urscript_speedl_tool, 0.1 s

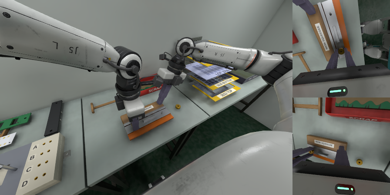R 69 358 345, -28 95 -15, 84 32 45, 0. L -49 356 216, 0 100 0, 37 0 -93, 26. Base. Camera 402, 0 69 72, 100 0 0

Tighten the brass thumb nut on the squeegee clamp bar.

speedl(in_tool([0.000, 0.000, 0.000, 0.00, 0.00, 0.00]), a=5) # right
rq_move(255) # right
speedl(in_tool([0.000, 0.000, 0.000, 0.00, 0.00, 0.00]), a=5) # left
rq_move(214) # left
set_base([0.000, 0.000, 0.00])
